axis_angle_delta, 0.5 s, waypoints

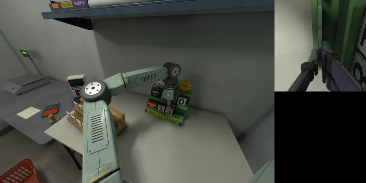R 525 -402 942, -14 -9 -99, 55 -83 0, 4. Base. Camera 236 -38 1353, 75 -36 -56, -43 -90 0

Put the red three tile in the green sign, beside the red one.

position: 0.0 0.0 -0.1; rotation: -0.86 0.48 -0.17 0.2; gripper: 1.9
base: 0.0 0.0 0.0
